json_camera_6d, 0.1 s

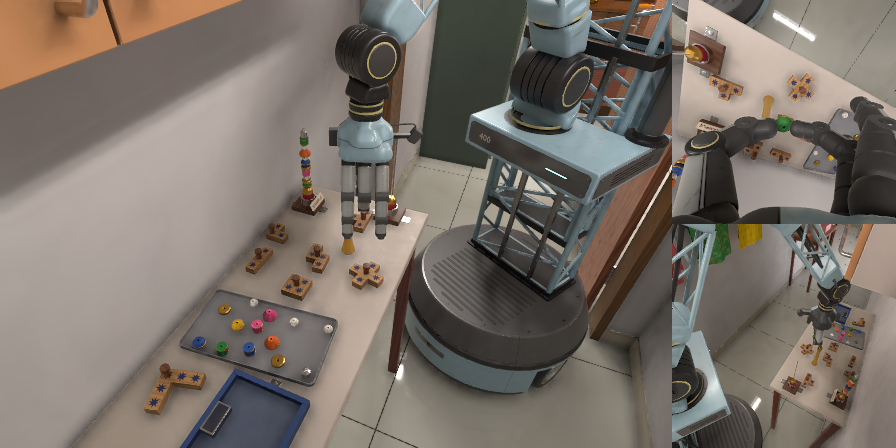R 54 -48 841, 1 81 59, -3 59 -81, 14, tips 0 -20 158, 30 95 176, 0 17 160, -30 95 176. Base. Camera 1357, -1 -77 -63
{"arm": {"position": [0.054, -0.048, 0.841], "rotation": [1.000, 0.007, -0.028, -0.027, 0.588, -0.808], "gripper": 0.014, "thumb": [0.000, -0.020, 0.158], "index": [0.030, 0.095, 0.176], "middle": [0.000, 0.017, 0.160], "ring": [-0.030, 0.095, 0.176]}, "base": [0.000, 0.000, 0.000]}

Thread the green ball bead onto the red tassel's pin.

{"arm": {"position": [0.076, -0.094, 0.863], "rotation": [0.985, 0.095, -0.141, -0.170, 0.588, -0.791], "gripper": 0.000, "thumb": [0.000, -0.017, 0.156], "index": [0.030, 0.095, 0.176], "middle": [0.000, 0.010, 0.157], "ring": [-0.030, 0.095, 0.176]}, "base": [0.000, 0.000, 0.000]}
